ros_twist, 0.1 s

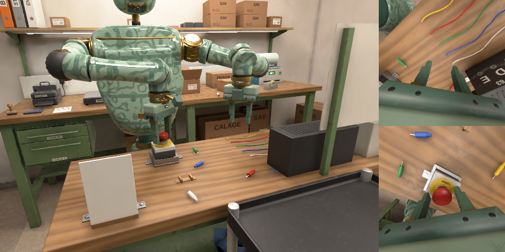R 436 52 87, -1 0 -100, 74 -67 0, 56. L 435 328 122, 0 0 -100, 66 75 0, 46. Camera 1158 4 361, -93 18 -32, 20 98 -3

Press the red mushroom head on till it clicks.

right_twist: {linear: {x: 0.004, y: 0.001, z: 0.146}, angular: {x: 0.00, y: 0.00, z: 0.00}}
right_gripper: {position: 0.056}
left_twist: {linear: {x: 0.000, y: 0.000, z: 0.000}, angular: {x: 0.00, y: 0.00, z: 0.00}}
left_gripper: {position: 0.046}
